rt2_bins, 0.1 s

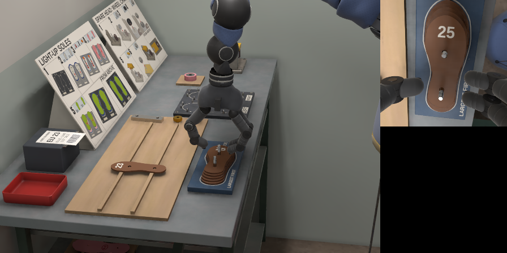R 589 -144 76, 5 -1 -100, -94 33 -5, 51, tips 0 -38 161, 15 36 163, -15 36 163. Camera 870 1295 789, -13 -90 -41, -99 16 -3

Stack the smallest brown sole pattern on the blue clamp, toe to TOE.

0 137 126 131 126 124 148 169 128 128 128 128 128 128 128 128 128
